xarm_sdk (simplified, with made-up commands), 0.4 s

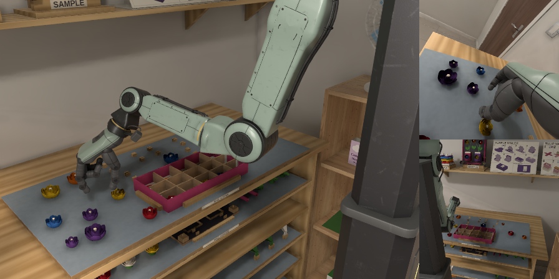R 593 166 938, 0 -1 -100, 60 80 -1, 32, tips 19 21 148, 20 91 150, 8 52 90, -13 49 79. Base. Camera -256 697 1506, 59 -70 -41, -77 -64 0
arm.set_servo_cartesian([592.7, 166.3, 938.3, -179.7, 0.0, 143.3])
arm.set_gripper_position(233)
arm.move_thumb(19.3, 21.0, 148.5)
arm.move_index(19.7, 91.1, 149.9)
arm.move_middle(7.9, 52.3, 89.9)
arm.move_ring(-13.4, 48.6, 79.4)
base.move(0.0, 0.0, 0.0)

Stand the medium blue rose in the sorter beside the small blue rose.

arm.set_servo_cartesian([625.4, 251.0, 936.3, -180.1, -0.2, 143.8])
arm.set_gripper_position(234)
arm.move_thumb(19.4, 21.1, 148.5)
arm.move_index(19.6, 90.9, 149.8)
arm.move_middle(7.8, 52.2, 89.9)
arm.move_ring(-13.4, 48.6, 79.5)
base.move(0.1, 0.0, 0.0)
